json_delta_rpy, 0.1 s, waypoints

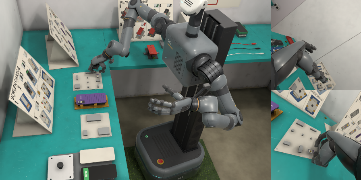R 471 -301 34, 0 1 -100, 88 -48 -1, 7, tips 17 30 108, 25 62 109, 6 44 75, -13 40 67. L 392 318 380, 60 -79 10, -80 -60 -1, 96, tips 17 13 122, 29 -106 124, 6 -107 125, -18 -107 121. Base. Camera 855 1019 1164, -33 -66 -68, -92 39 7

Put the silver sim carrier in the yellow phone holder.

{"right": {"position": {"x": -1.0, "y": -2.2, "z": -9.8}, "rotation": {"roll": -0.2, "pitch": 0.2, "yaw": 0.0}, "grip": 0.08, "thumb": {"thumb_x": 0.0, "thumb_y": 0.2, "thumb_z": 0.0}, "index": {"index_x": 0.3, "index_y": -0.9, "index_z": 0.0}, "middle": {"middle_x": 0.0, "middle_y": 0.1, "middle_z": 0.0}, "ring": {"ring_x": -0.2, "ring_y": -0.1, "ring_z": -0.9}}, "left": {"position": {"x": 0.2, "y": -0.3, "z": -0.1}}, "base": {"forward": 0.0, "left": 0.0, "turn_left": 0.1}}
